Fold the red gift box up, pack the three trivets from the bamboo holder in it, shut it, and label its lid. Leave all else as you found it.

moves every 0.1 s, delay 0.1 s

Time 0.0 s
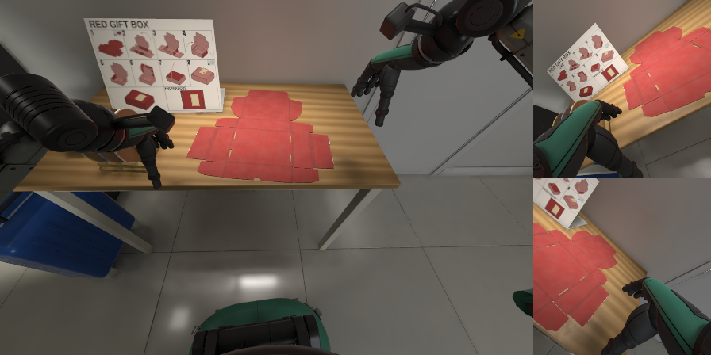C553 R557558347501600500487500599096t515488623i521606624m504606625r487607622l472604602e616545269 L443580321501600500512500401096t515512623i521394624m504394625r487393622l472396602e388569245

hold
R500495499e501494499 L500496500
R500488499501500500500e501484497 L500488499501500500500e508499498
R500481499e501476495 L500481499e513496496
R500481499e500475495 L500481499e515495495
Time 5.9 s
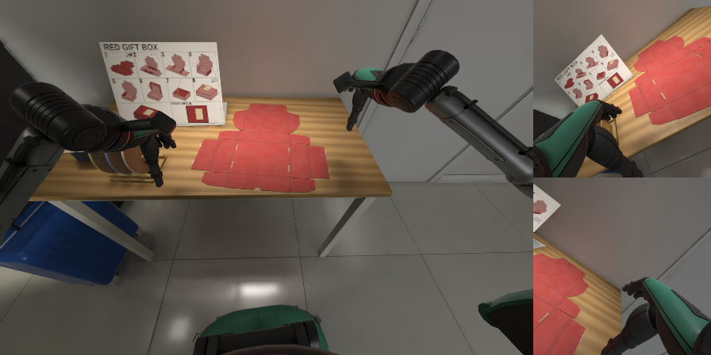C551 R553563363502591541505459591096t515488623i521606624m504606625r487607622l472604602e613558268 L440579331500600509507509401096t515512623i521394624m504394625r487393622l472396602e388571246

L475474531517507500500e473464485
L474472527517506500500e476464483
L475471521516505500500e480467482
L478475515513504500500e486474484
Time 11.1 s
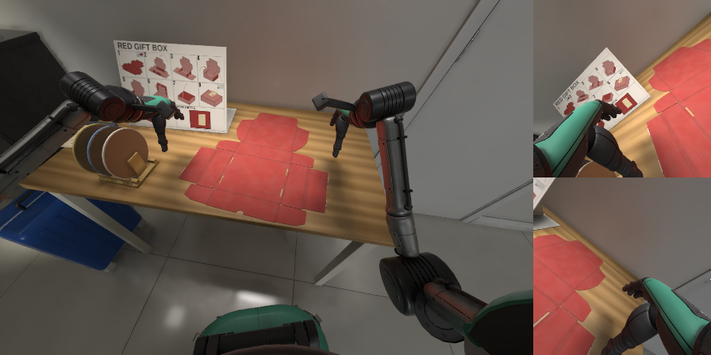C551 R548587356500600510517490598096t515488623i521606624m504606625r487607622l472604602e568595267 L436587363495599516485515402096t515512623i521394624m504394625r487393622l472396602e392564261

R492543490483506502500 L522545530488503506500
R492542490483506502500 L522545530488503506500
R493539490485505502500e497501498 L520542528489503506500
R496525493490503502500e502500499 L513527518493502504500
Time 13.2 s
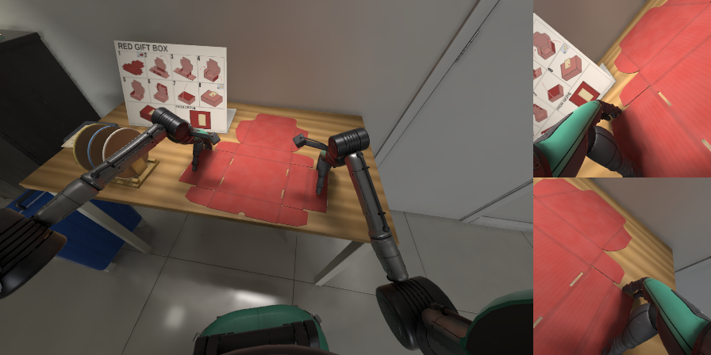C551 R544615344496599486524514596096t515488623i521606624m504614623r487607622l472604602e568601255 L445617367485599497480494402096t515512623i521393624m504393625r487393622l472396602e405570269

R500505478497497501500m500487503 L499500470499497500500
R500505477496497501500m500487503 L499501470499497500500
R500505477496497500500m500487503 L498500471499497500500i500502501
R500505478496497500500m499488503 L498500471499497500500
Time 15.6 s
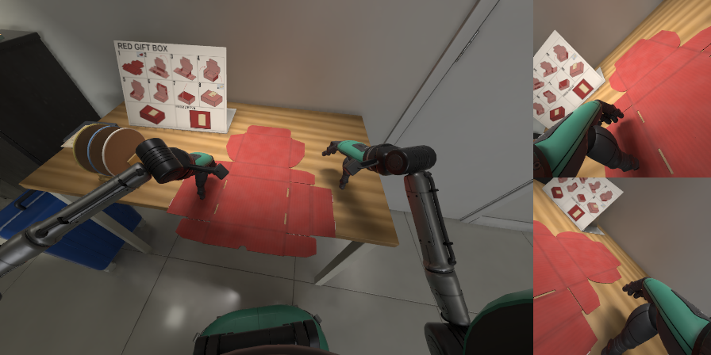C551 R552602346487597523469474591096t515488623i521606624m504606625r487607622l472604602e583599240 L460609333496600501485501401076t515497626i521405626m504405625r488403622l472403606e394574252

R509498516512486504500 L518501484502501497500t500503499i500500499m500499500
R508500516512486505500 L518502481502501497500
R506501516511485505500 L519502479503501498500t500505499m500498500
R505503515510485506500 L520502476503500499500i500499500e501506494
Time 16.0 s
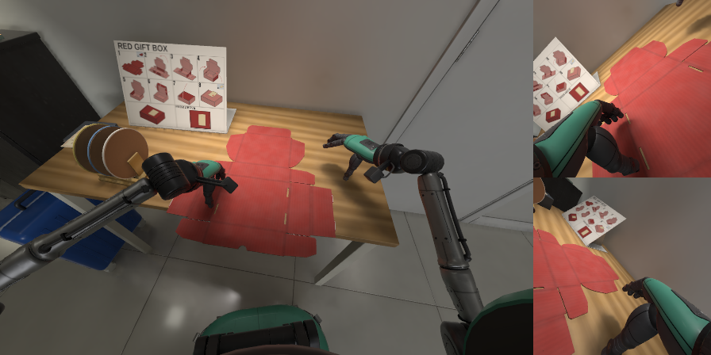C551 R555601354476591535453458578096t515488623i521606624m504606625r487607622l472604602e588596242 L468610326500600505484505401081t515501624i521405625m504404625r488403622l472403606e394576250

R503503516509485506500 L521502474503500499500
R502504516508484507500 L521502472503500499500
R501505516508484507500 L521502470504501499500
R501505515508484507500 L521502470504501499500
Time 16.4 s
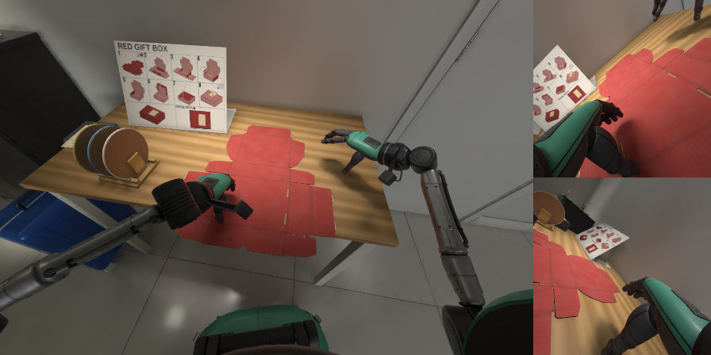C551 R556603360460584538442445560096t515488623i521606624m504606625r487607622l472604602e588595250 L476610316502600510484510402083t515502624i521404625m504404625r488403622l472403606e396580247

R500505514508485507500 L519503472503500499500
R500502509505490505500 L513502482502500500500
L505501492501500500500
hold
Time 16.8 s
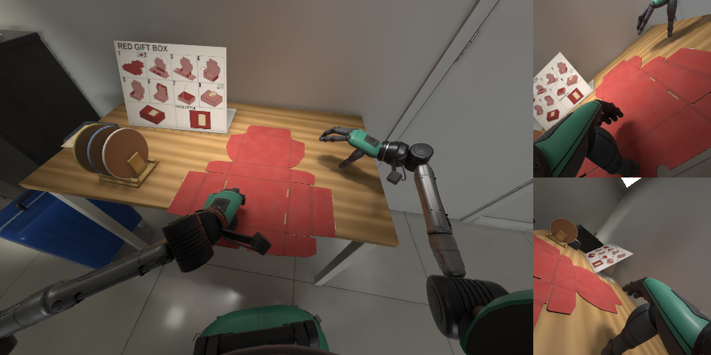C551 R556604365447576537437436544096t515488623i521606624m504606625r487607622l472604602e586593258 L483611306502599514484514402083t515502624i521404625m504404625r488403622l472403606e398583244

R500500500
hold
hold
Rt517509502i501507497m500503500r500501500
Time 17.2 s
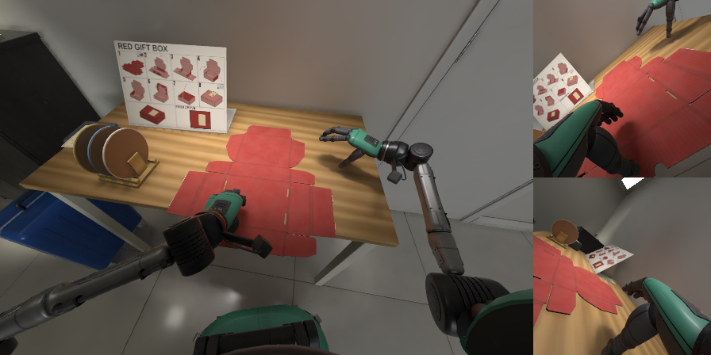C551 R556604365448577537437436544096t515488623i521606624m504606625r487607622l472604602e586593258 L482611306503599514484514402083t515502624i521404625m504404625r488403622l472403606e398583244

Rt547539497i502518491m500516497r499508497l499502499
Rt559569480i504531480m500530490r498521491l496506496
Rt537588460i505530477m501538481r497525486l492512490
Rt496581454m501525485r496526482l491514488
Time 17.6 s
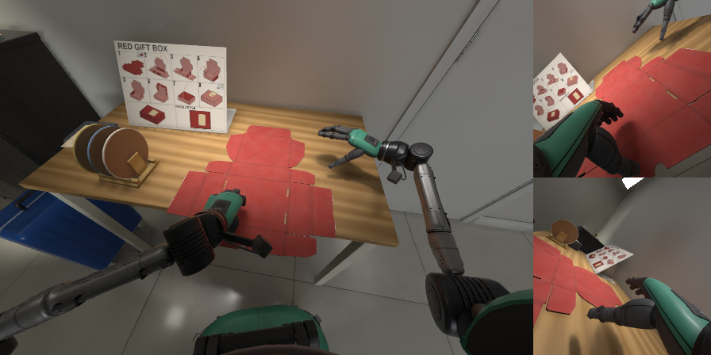C551 R556604365448577537437436544078t573537613i524630611m504630619r486622616l469608600e586593258 L482611306503599514484514402083t515502624i521404625m504404625r488403622l472403606e398583244

Rt477551470i502506493m500512491l492513487
Rt485518491i500503496m500507493r499506495l496505494
Rt494501502i501501498m500497503r500498502l498502497
Rt495492510i502492507m500450521r501476515l500492506
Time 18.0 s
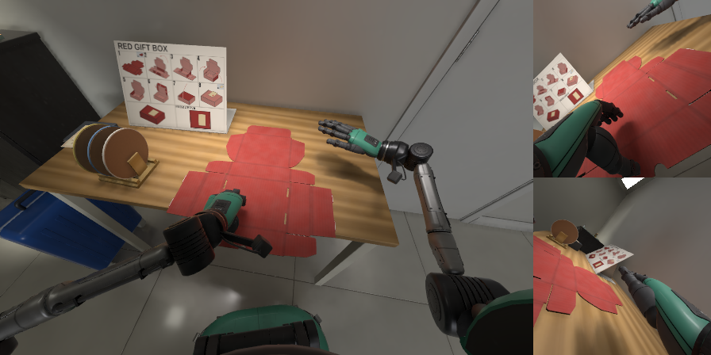C551 R556604365448577537437436544029t561601576i526639602m504651605r483641602l461619590e586593258 L482611306503599514484514402083t515502624i521404625m504404625r488403622l472403606e398583244

Rt488487515i502479516m501401502r504423512l506457515
Rt479482514i502480514m501403458r507402472l514424493
Rt478485509i501482509m500444442r506429440l515430459
Rt485493503i501492503m500486458l516467452
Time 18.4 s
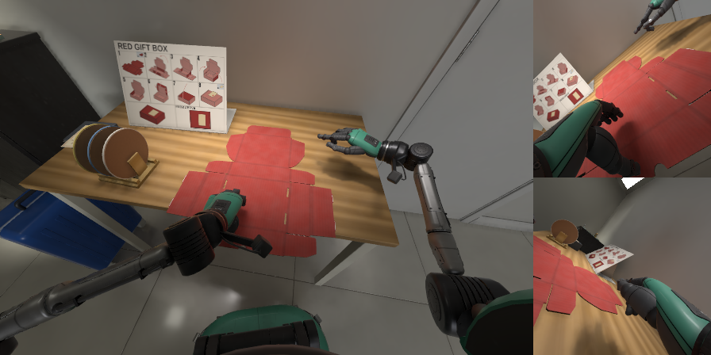C551 R556604365448577537437436544000t539583594i528613621m505541580r490538583l474541586e586593258 L482611306503599514484514402083t515502624i521404625m504404625r488403622l472403606e398583244

Rt494497500i500494501r500499477l505496470
Rt499498500i500501498m500501494l500500492
R499502500t500499500i500503498r500500498l500500498 L500501500
R496516501501497502500t500499501i501505497l500500498 L501506498502499500500
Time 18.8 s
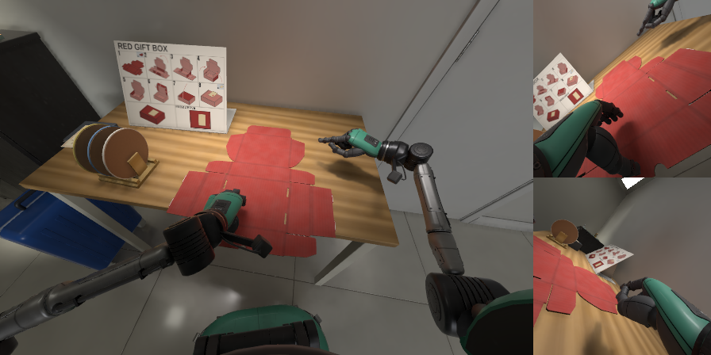C551 R556605365448577537437436544000t533579595i528605624m505540564r490537559l478537557e586593258 L482611306503599514484514402083t515502624i521404625m504404625r488403622l472403606e398583244

R493529503502494503500t500499500i501504497 L501512495505498499500
R493530503502495502500t499499499i501504497 L500514495510498499500
R496522502501497501500i500504497l500501499 L500512496513499498500
R499518500500497500500i500504497 L500510496515500498500e492499483
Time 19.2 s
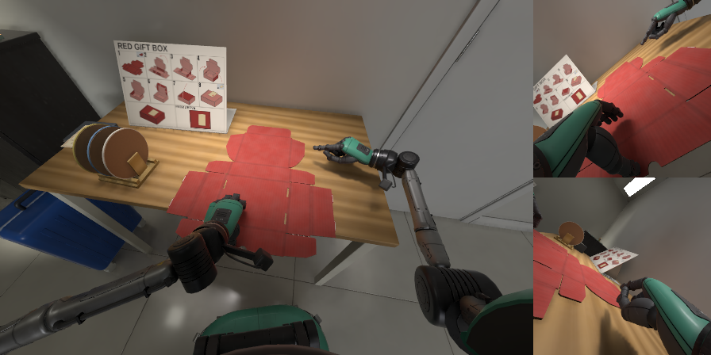C551 R553615366443574535437433539000t533578594i528606624m505541564r490537558l478537555e582593262 L483616305504597526487526404084t515503624i521404625m504404625r488403622l472403606e397585239

R497516501500497500500i500504497 L500510496514500498500
R482515503500496500500i501504497 L500508498
R467514505500494499500i501504497 L500505500501500500500
R461509506500493499500i501504497 L499501502496500500500
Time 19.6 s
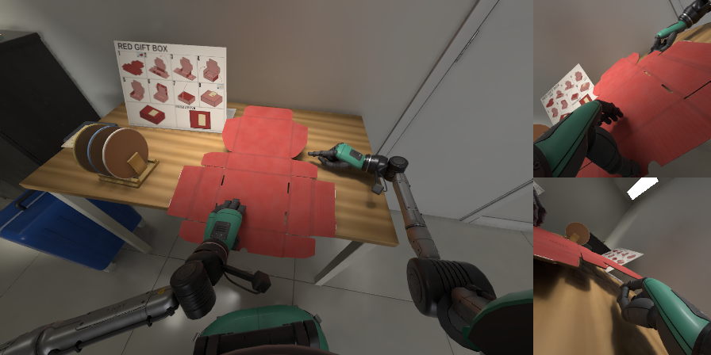C551 R546622367441574532434433535000t532578594i528606624m505541564r490537558l478538554e578593266 L483619305505593537487537408083t515502624i521404625m504404625r488403622l472403606e395585235

R467504505500495500500i501504497 L499500503492500501500t501500500
R480501503 L500499503487500502500
R493499501500499500500i500504497 L501497504483500503500
R499497501500498500500i500504497 L501497504481500503500
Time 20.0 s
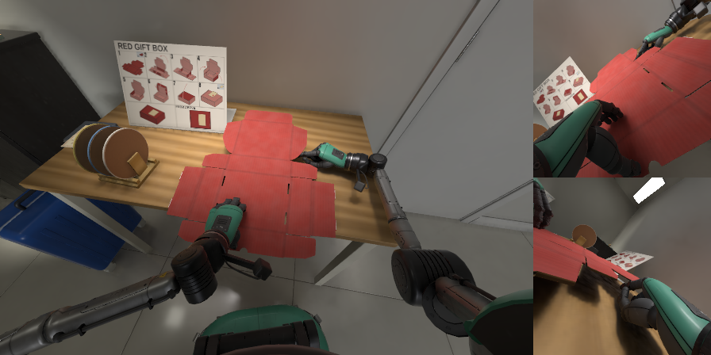C551 R537623369439574529433433531000t532578594i528606624m505541564r490537558l478538554e574592269 L483618305503598521486521403083t516502624i521404625m504404625r488403622l472403606e398585240

R498494501500496500500i500504497 L501499504481500503500
R494487498500493501500i501505496 L500502503484500502500t499500500
R491480494500490501500 L500504502487500501500
R486476487501487501500i502506495
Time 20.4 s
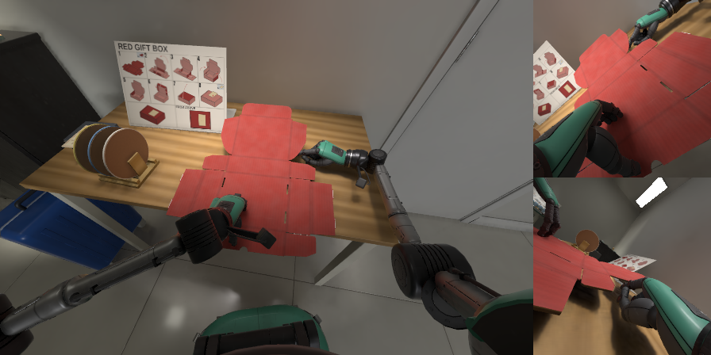C551 R535618367437574523431432525000t532578594i527606623m505541564r490537558l478538554e575590272 L483616306501600501486501401084t515502624i520403625m503404624r488403622l472403606e401585247

R482475481500485500500i502505496 L500508499495501501500m502500502
R479480477499484496500
R478485476498484491500 L499512499i502501501
R479490477498486486500i502505498
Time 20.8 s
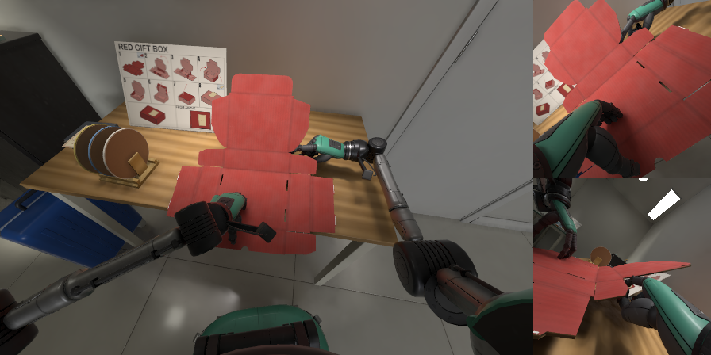C551 R529611360436576511425435512000t532578594i528608620m505541564r490537558l478538554e575590273 L483615307501600501486501401082t515502624i520404625m503405625r488403622l472403606e401585248

R479493479498489484500i503505498
R478498478499493481500e510500495 Li503498500
R478502478499496480500 Li504498500m501496501e502500504
R481504478499499480500t501500500i502502500 Lm501496500
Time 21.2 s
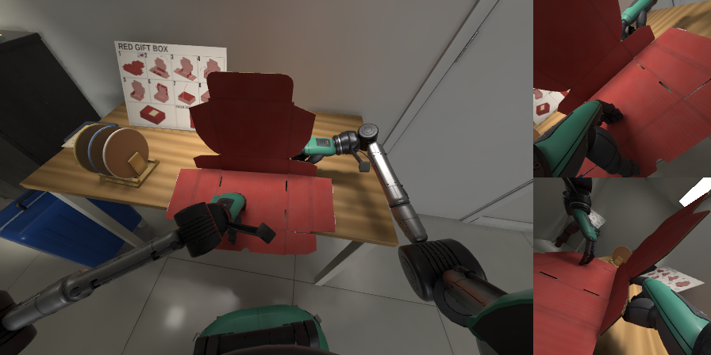C551 R522609350454589502411454504000t532577595i529611619m505541564r490537558l478538554e578589272 L483615306501600501486501401080t515502624i520407626m505407626r488403622l472403606e401585248

R483506479499502480500i502502500 Li503496499m500495500
R484507478499505481500t501501500 L500507500496500501500m500494501
R487507482499506483500 Li499500500m500492501
R499499501500504494500i504501500 Li498501500m500491501
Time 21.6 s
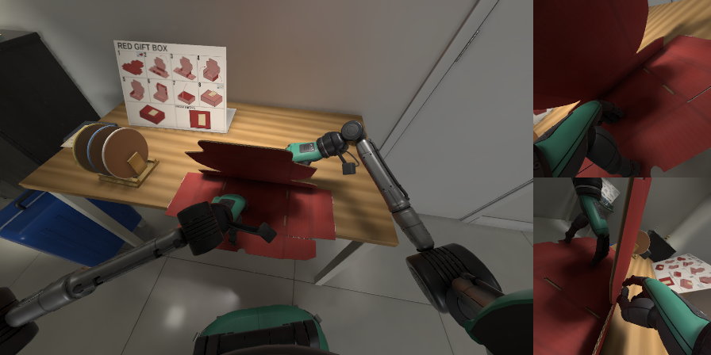C551 R516611342479598502403479509000t533578594i528613619m505541564r490537558l478538554e581590269 L483617306500600499486499401082t515502624i523403625m505408625r488403622l472403606e401584248

R515490523501502506500 Li498501500m500491501
R529490535502502512500 Lm500491501
R537496535502505513500i501498501 Lm499490501
R543502529501509510500i498496502 L499505501
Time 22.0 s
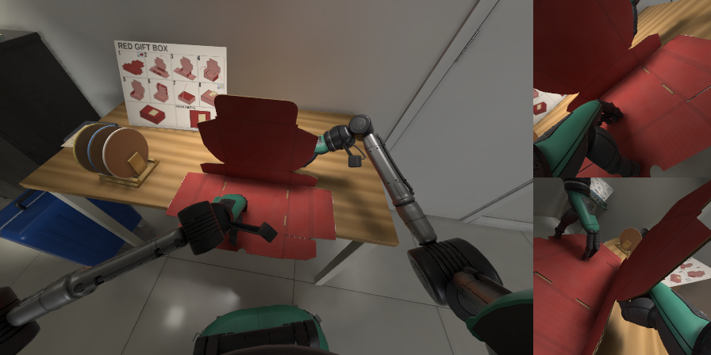C551 R523609350472596504405472512000t533578594i532614619m505541564r490537558l478538554e582588271 L483617306500600498486498401081t515502624i521404625m505407625r488403622l472403606e402585249

R546502523501512507500i497496502 L499504501m500489501
R541500510501515502500 L499499501m500488501
R532497498500517498500 L499494501
R527495490498518495500 L499488501
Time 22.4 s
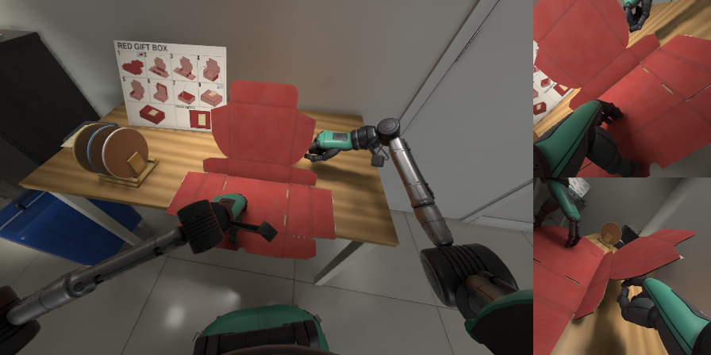C551 R541608357467594512412465532000t533578595i529610621m505541564r490537558l478538554e588588266 L483615306500600497486497401087t515502624i521404625m504396626r488403622l472403606e402584249

R524493487498518495500 L499484500t500505500i500495500m500500499r500495500l500496498
R523493486498518495500 L498484501t500510498i500490499m500498499r500490500l500492496
R520494487498518496500 L494486504
R515494491497518496500 L483487512t500505499
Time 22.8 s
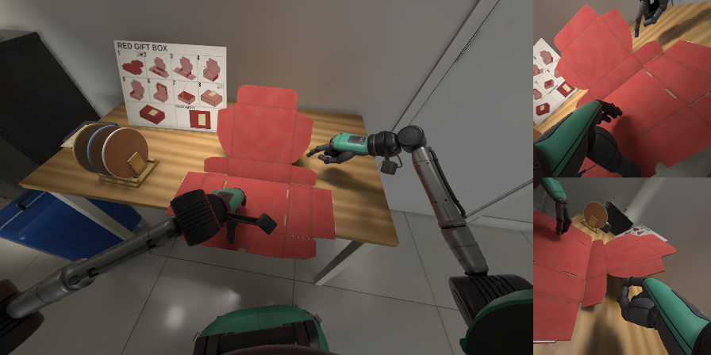C551 R551606352477596516421472555000t533578595i529610621m505541564r490537558l478538554e595589254 L482609306500600497486497401096t515510623i521395624m504394625r488394622l472396602e402583251

R509495494496518497500 L471488520499500500500l500499500
R506496496496518497500 L463489525
R505496497496518497500 L461490527499500500500
R505496497496517497500 L461490527e480479496
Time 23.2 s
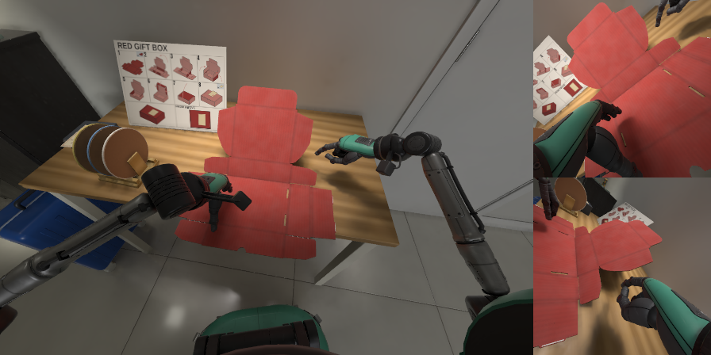C551 R554604350485598516437478574000t533578595i529610621m505541564r490537558l478538554e597589249 L469605316500600495485495401096t515512623i521394624m504393625r488393622l472396603e394577249

R504496497496517497500e496503496 L461489527499500500500
R504497497495518497500e494504498 L460489527
R504496497495518497500 L460489527499500500500
R504496497496518496500 L461490527
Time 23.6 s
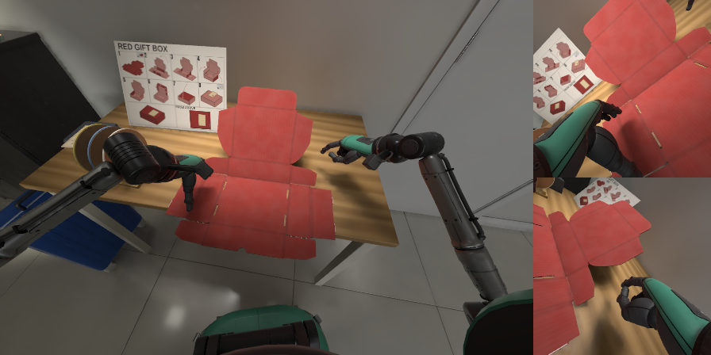C551 R557603349492599513457485589000t533578595i529610621m505541564r490537558l478538554e595591248 L452601327500600494485494401096t515512623i521394624m504393625r488393622l472397603e388569248

R504496498496517496500 L463490526
R503498498498511498500 L476493516
R501499499
R500500499500500500500
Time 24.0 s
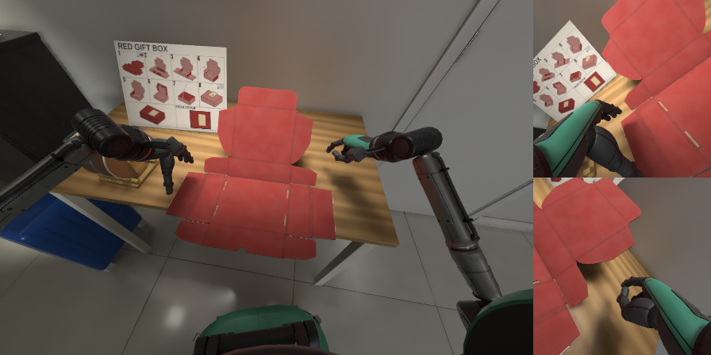C551 R558602348497599511472489595000t533578595i529610621m505541564r490537558l478538554e594591248 L442598334500600493485493401096t515512623i521394624m504393625r488393622l472397603e386566248

R500499500
hold
hold
Rt500498502i499500500
Rt499484516i497499501m500498512r500498504l501499501
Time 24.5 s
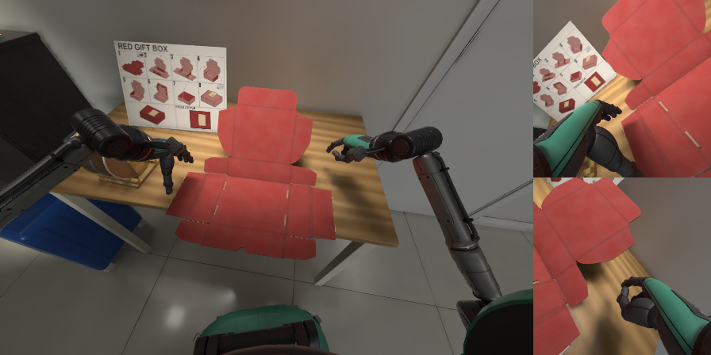C551 R558602348497599510472489595000t533578595i529610621m505541564r490537558l478538554e594591249 L442598334499600494485494401096t515512623i521394624m504393625r488393622l472397603e386566248

Rt494457529i495497502m500510540r499499529l502495514
Rt489431528i494496503m499541557r498527558l500505540 L500500500
Rt486428513i495497502m499564545r496560557l495540551
Rt487449500m499555520r498568531l492571531
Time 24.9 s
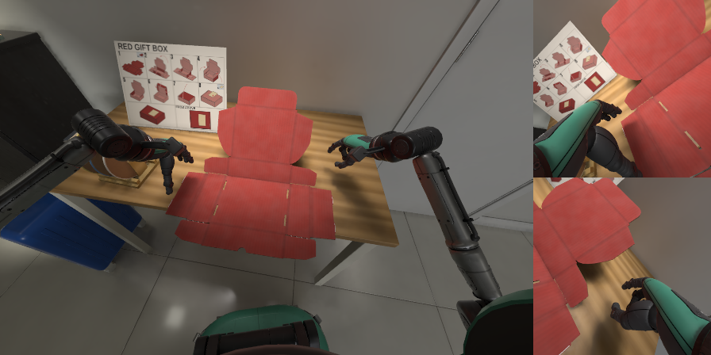C551 R558602348497599510472489595044t525525627i523607623m505562616r489546606l477535584e594591249 L442598334499600494485494401096t515512623i521394624m504393625r488393622l472397603e386566248

Rl495556508
Rm500510499r501519498
Rt499497499l500510495
Rm500502500 B499502498
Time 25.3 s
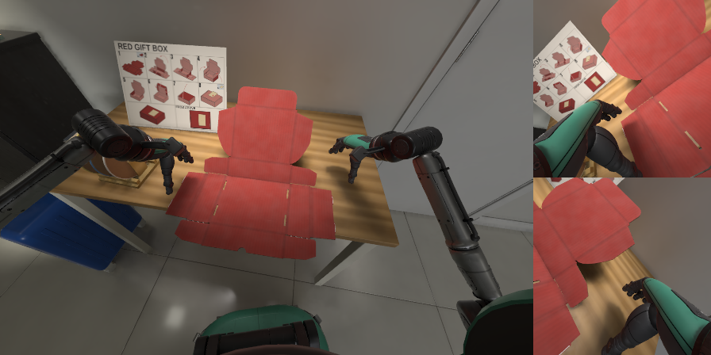C551 R558602348497599510471489595096t515489623i521606624m504605625r488605622l472599605e594591249 L442598334500600494485494401096t515512623i521394624m504393625r488393622l472397603e386566248

B497508493
Rl500501500 B493518485
B490529476
R497498498 L497500498500500500500 B487538469
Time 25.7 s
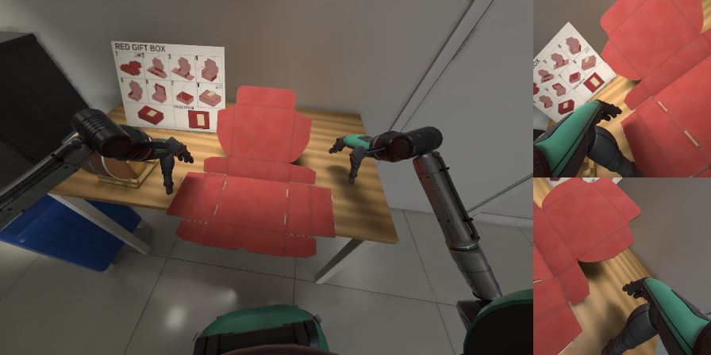C551 R558602348497599510472489595096t515488623i521606624m504607625r488606622l472605602e593591248 L442598334499600493485493401096t515512623i521394624m504393625r488393622l472397603e385566247

B485544464
L499500500 B483548461
B482550459
B483549459
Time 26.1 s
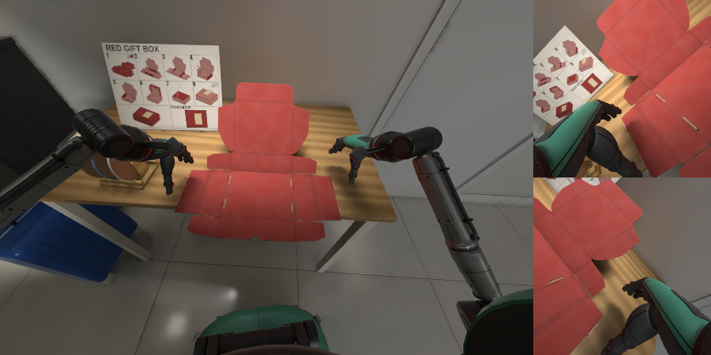C551 R558602348497599510472489595096t515488623i521606624m504607625r488606622l472603603e592591246 L442598334499600493485493401096t515512623i521394624m504393625r488393622l472397603e384566249

B484547462
B485542466
B487535471
B490526478
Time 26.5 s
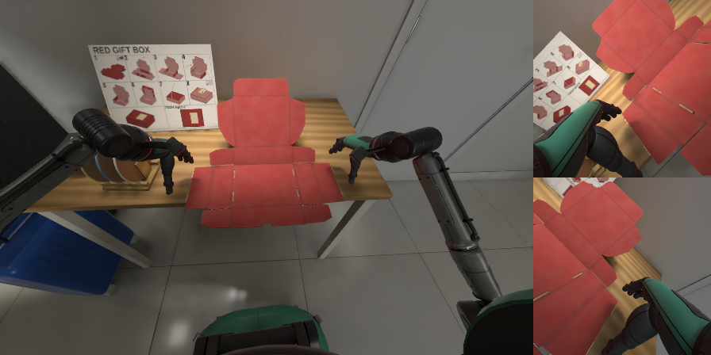C551 R558602348497599511471489595096t515488623i521606624m504607625r488606622l472603603e595591249 L442598334499600493485493401096t515512623i521394624m504393625r488393622l472397603e386566248

B494516486
hold
hold
hold
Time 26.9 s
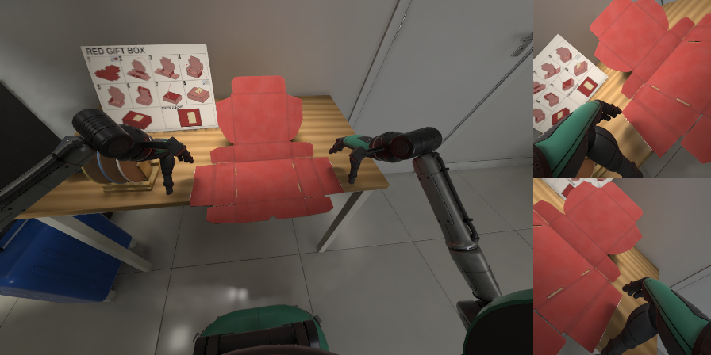C551 R558601348497599511471489595096t515488623i521606624m504607625r488606622l472603603e595591249 L442598334499600494485494401096t515512623i521394624m504393625r488393622l472397603e387566249

hold
hold
R499499507493504499500 L501503506500493500500
R499499516486508497500 L504507514500487500500
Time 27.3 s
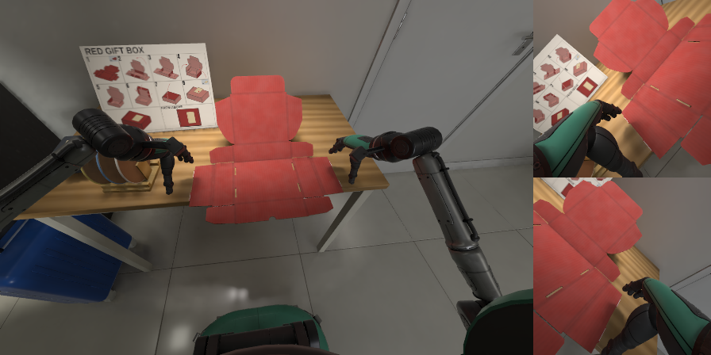C551 R558602348497599510472490595096t515488623i521606624m504607625r488606622l472603603e594591251 L442598334499600493486493401096t515512623i521394624m504393625r488393622l472397603e387567249

R499500524483510496500 L506511520500484500500
R496504527484510496500 L506514524500484500500
R490511533488507498500 L506519534501488500500
R485520537493504498500 L507526540500493500500
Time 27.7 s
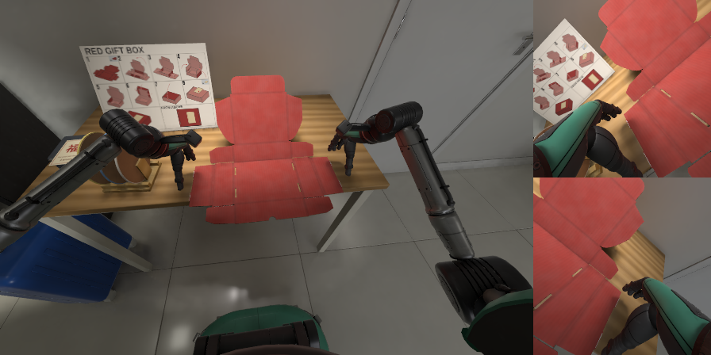C551 R557603357502599487485513598096t515488623i521606624m504606625r488606622l472603603e587586270 L445603343501600493508493401096t515512623i521394624m504393625r488393622l472397603e395572257

R488530529 L506532532
R493534515 L504534516501499501500
R498525498 L502524499
R501511487 L502511487
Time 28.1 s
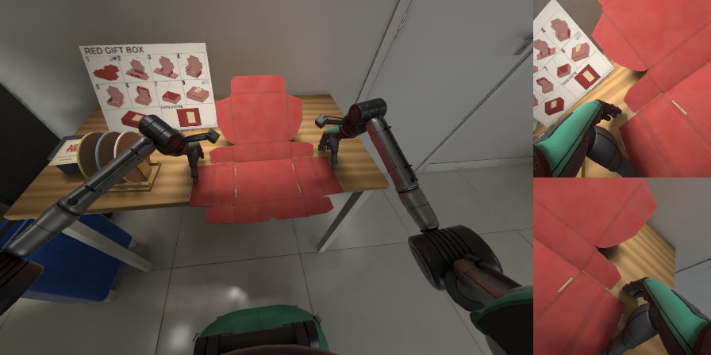C551 R553614367503598482488518598096t515488623i521606624m504606625r488606622l472603603e582586274 L447616353501600492512492401096t515512623i521394624m504393625r488393622l472397603e402575260

R503507478500501500500 L502503482
R504506473499502500500m500495501 L503502480500501500500m500501501
R505505470498502500500m500494502 L503502480499502500500m500502501
R505505467497502500500m500492502 L503501479499503500500m500503501e488498488
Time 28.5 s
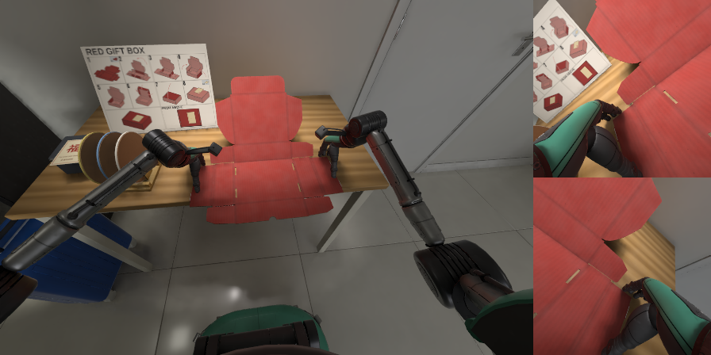C551 R554615359502599485489515598096t515488623i521607624m504611624r488606622l472603603e586589266 L448617347501600494511494401096t515512623i521394624m504391625r488393622l472397603e398577256

R505505466497503500500m500492502 L503501478499503500500m500504501
R504505467497503500500i500498501m500491503 L503502479498503500500m499504501
R503505478m500491503 L502502486m499504501
Rm500491502
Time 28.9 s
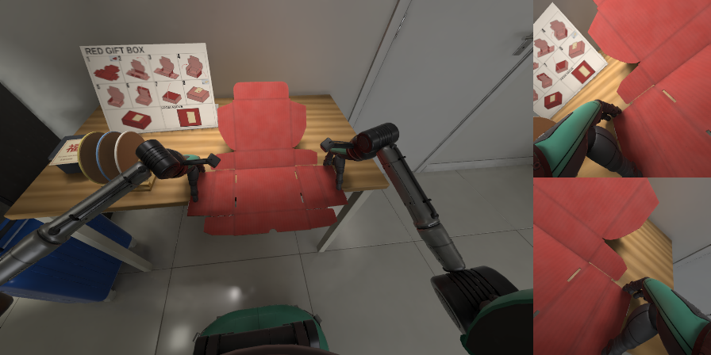C551 R555615347501599486493514599096t515488623i521606624m504609625r488606622l472603603e590591257 L449617339500600494508494400096t515512623i521394624m504392625r488393622l472397603e395576252

Rm500491502
Rm500490502 Lm500505501
R500502497 L500499500499501499500t500497501i500503501m501505501r500503500l500502501
R499484496498500500500m499490502 L501483500499502499500t500492501i500508501m501510500r500508500l500507503
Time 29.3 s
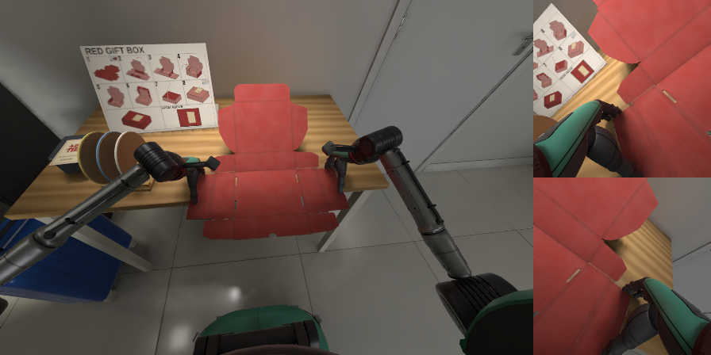C551 R556615347501599486493514599096t515488623i521605624m504608625r488606622l472603603e590591257 L449617338500600494507494400096t515512623i521394624m503393625r488394622l472397603e394576251

R497466496500501500500 L503468501499504500500t500489501i500511501m501500500r500512500l500510505
R491467492506502500500m500501500 L508468500500510500500t500488500i500513500r500512500l500511504
R485483486510502500500i500501500m500506499 L514482496500516500500t500488500i500512500m500494500r500512500l500512502
R481495482512502500500m500507499 L516492494500519500500t500488500i500512500r500512500l500508501
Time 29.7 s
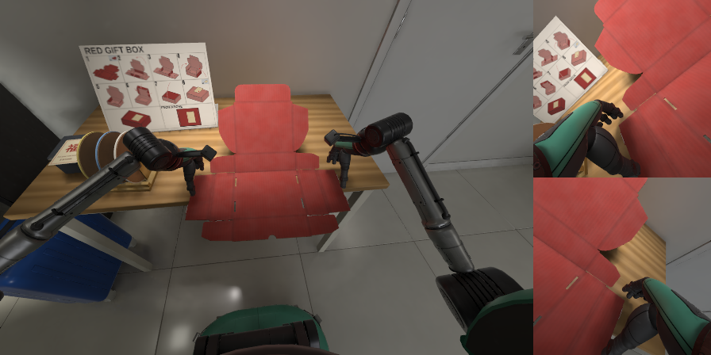C551 R553605344501600490495510599096t515488623i521605624m504601627r488606622l472603603e591591256 L451607338500600494497494400082t515499624i521409625m504395625r488407622l472410609e393573253

R480497482512503500500m500504499 L517495494500519499500t500487500i500512500r500512500l500505500
R479499482512503500500 L517496494500519499500t501489500i500504500m500505500r500497500l500492499
R479500482513503500500 L518496494501519499500t501500500i500501500m500502500r500501500l500497500
R480500482513503500500 L518495494501519500500t500498500i500502500m500507500r500504500l500504500
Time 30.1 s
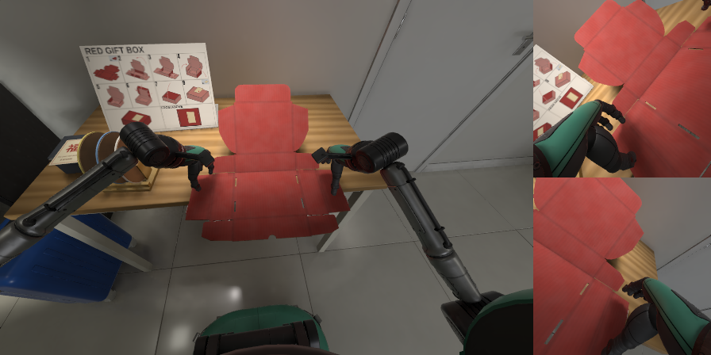C551 R545604337501600508499492600096t515488623i521604625m504606626r488606622l472603603e590595245 L458605335499600494470494405061t515485624i521420625m504396625r488415622l472412609e393572254

R480500482513503499500 L517495494501519500500m500510500r500505500l500506500
R480500482512502499500 L517496494500519499500m500511500r500504500l500504500
R480500481512502500500 L517497495500519499500t500499500m500512500l500502500e501496506
R481500481513502500500 L518497496501519499500m500512500
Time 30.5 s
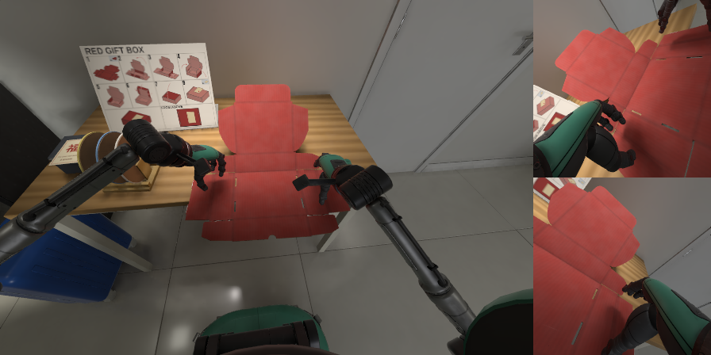C551 R537603331502596526503474596096t515488623i521604625m504606626r488606622l472603603e588597235 L465603333498600496446495416054t515484624i521422625m504407625r488421622l472418609e394571256

R483501480513502500500 L519498497501519499500m500512500
R485502479512502499500 L520501499500519499500t500491499i500505500m500501500
R486502478512501499500 L520502501500519500500t502474494i500514498m500503499
R488503477511500499500 L521504503500519500500t500501500i501500500m500501500
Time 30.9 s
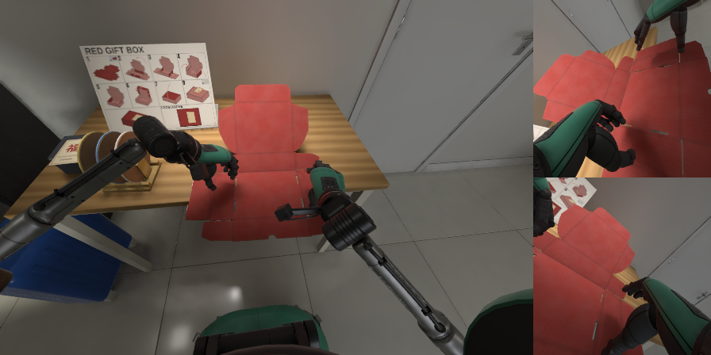C551 R531603324503591541506459591096t515488623i521604625m504606626r488606622l472603603e587597226 L472603332498600498427497431046t515482624i521423625m504418626r488421622l472419609e396571259

R490503475511500499500 L522506504500519499500t499510501i500494500m500505500
R492503474511500499500 L523507505500519499500
R492503474511500499500 L523507506501519499500i500497500
R493504475511500499500 L523507506501519499500
